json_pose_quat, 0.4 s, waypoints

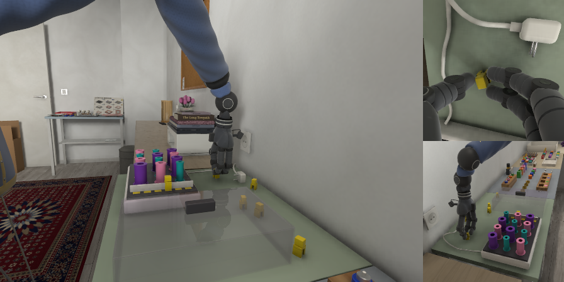R 849 10 32, -1 15 -99, 5 -99 -15, 16, tips 0 -39 175, 15 0 170, -15 0 171. Base. Camera 556 -750 301, 32 93 -18, 95 -32 4
{"arm": {"position": [0.849, 0.010, 0.032], "rotation": [0.077, -0.997, -0.024, 0.004], "gripper": 0.016, "thumb": [0.000, -0.039, 0.175], "index": [0.015, 0.000, 0.170], "middle": [-0.015, 0.000, 0.171]}, "base": [0.000, 0.000, 0.000]}

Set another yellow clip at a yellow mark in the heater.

{"arm": {"gripper": 0.006, "thumb": [0.000, -0.032, 0.176], "index": [0.015, -0.004, 0.167], "middle": [-0.015, -0.004, 0.168]}}
